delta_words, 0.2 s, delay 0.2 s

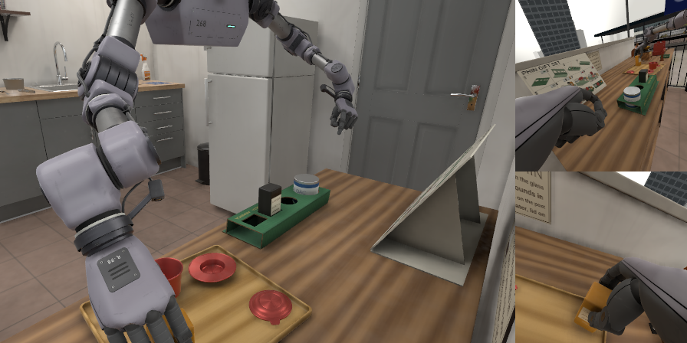R -101 339 325, 20 97 14, 57 0 -82, 35, tips 16 22 124, 23 72 125, 5 72 125, -13 71 122, -32 68 109. L 280 268 1183, -37 89 -25, -27 16 95, 0, tips 33 -78 95, 26 -111 121, 5 -40 64, -11 -38 59, -27 -36 55. Base. Camera 435, 1 34 94, 100 -3 0

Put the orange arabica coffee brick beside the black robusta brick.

R up 5 close 15t501519495i499488497m500493498r500496499l501497500 Lt500500500i500500500m500501500r500500500l500499500 B500500500
